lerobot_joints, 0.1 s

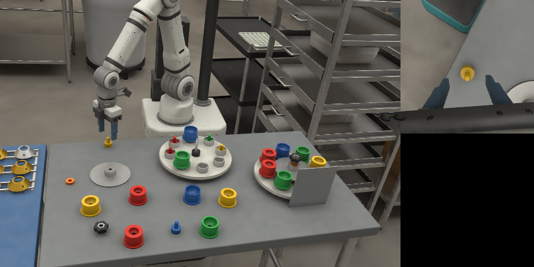R joints 55 9 132 0 39 -1, 270 -295 61, 0 0 -100, 81 59 0, 64. Torso joints 470. Base. Camera 1642 -316 912, -82 23 -52, 21 97 10
{"j1.pos": 54.6, "j2.pos": 9.3, "j3.pos": 132.1, "j4.pos": 0.1, "j5.pos": 38.7, "j6.pos": -0.6, "grip.pos": 58, "t1.pos": 470.2, "forward.pos": 0.0, "left.pos": 0.0, "turn_left.pos": 0.0}

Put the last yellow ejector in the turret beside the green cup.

{"j1.pos": 54.6, "j2.pos": 11.2, "j3.pos": 132.9, "j4.pos": 0.1, "j5.pos": 35.9, "j6.pos": -0.6, "grip.pos": 22, "t1.pos": 470.2, "forward.pos": 0.1, "left.pos": 0.0, "turn_left.pos": 0.0}
